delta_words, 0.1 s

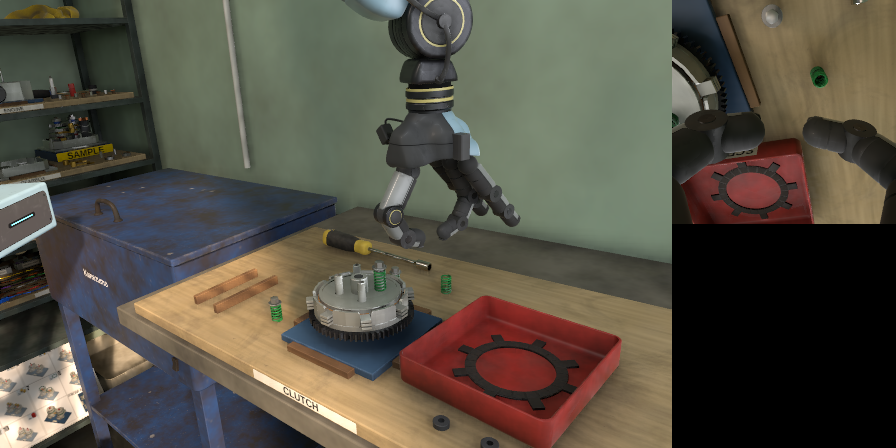R 112 259 663, 0 100 0, 86 0 51, 26, tips 0 -26 157, 30 125 157, 0 23 160, -30 123 158. Camera 371, -2 32 95, 100 7 0

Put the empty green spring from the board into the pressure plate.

R right 21 down 29 away 19 cw 17 open 1t500500500i500499500m500500500r500501499
